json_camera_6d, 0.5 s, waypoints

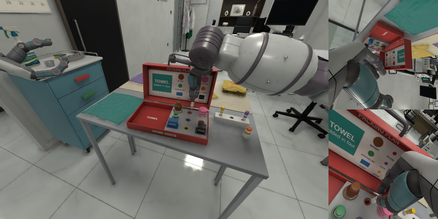R 133 -66 595, 0 81 58, 28 -56 78, 5, tips 21 44 153, 30 66 154, 6 73 155. L -379 -196 446, 66 -63 40, -58 -77 -25, 52, tips 21 -22 153, 30 -94 155, 6 -94 154. Base. Head -6 36. Camera 441, 0 -81 -59
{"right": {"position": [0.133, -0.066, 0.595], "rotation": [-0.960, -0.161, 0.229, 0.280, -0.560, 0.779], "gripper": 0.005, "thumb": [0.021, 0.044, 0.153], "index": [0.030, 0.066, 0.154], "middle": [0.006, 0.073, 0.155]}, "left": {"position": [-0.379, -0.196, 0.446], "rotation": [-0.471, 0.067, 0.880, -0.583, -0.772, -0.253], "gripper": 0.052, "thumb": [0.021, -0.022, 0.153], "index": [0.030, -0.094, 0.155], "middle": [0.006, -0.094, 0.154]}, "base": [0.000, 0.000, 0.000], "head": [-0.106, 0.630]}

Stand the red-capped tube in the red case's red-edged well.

{"right": {"position": [0.129, -0.052, 0.610], "rotation": [-0.960, -0.166, 0.226, 0.280, -0.565, 0.776], "gripper": 0.000, "thumb": [0.021, 0.048, 0.152], "index": [0.030, 0.065, 0.154], "middle": [0.005, 0.070, 0.153]}, "left": {"position": [-0.379, -0.196, 0.445], "rotation": [-0.470, 0.066, 0.880, -0.583, -0.772, -0.254], "gripper": 0.052, "thumb": [0.022, -0.022, 0.153], "index": [0.030, -0.094, 0.155], "middle": [0.006, -0.094, 0.154]}, "base": [0.000, 0.000, 0.000], "head": [-0.106, 0.630]}
